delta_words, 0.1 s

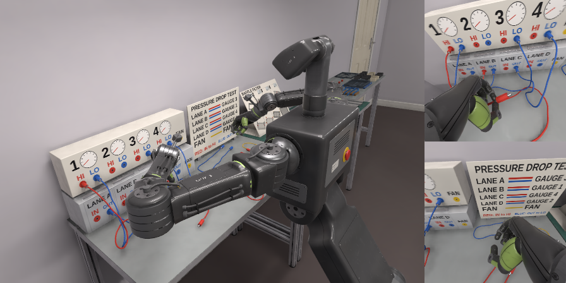R 74 549 1255, -47 81 -35, -48 9 87, 4, tips 17 33 107, 18 61 108, 6 43 74, -10 40 66, -22 39 59. L -199 578 891, 28 90 33, 91 -13 -40, 0, tips 17 -37 106, 19 -54 108, 7 -45 62, -10 -43 56, -22 -42 51. Base. Camera 738, -3 42 91, 100 6 0

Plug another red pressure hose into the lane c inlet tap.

R right 0 tipaway 0 open 1t500500500i500500500m500500500r500500500l500500500 L left 8 down 15 away 16 tipaway 1 ccw 17 tipright 2t502490496i502509495m500500500r500500500l501500500 B500500500
